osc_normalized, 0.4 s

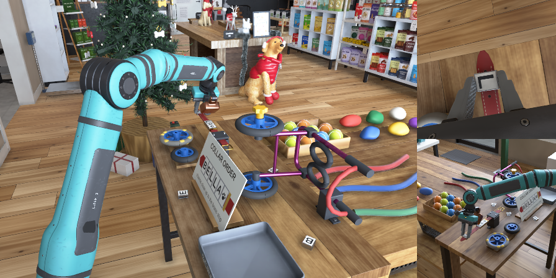R 508 762 91, -20 38 -90, 97 21 -12, 32. Camera 378 -570 598, 11 89 -44, 99 -13 -1

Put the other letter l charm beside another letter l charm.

[0.051, -0.302, 0.000, 0.000, 0.000, 0.000, 0.99]
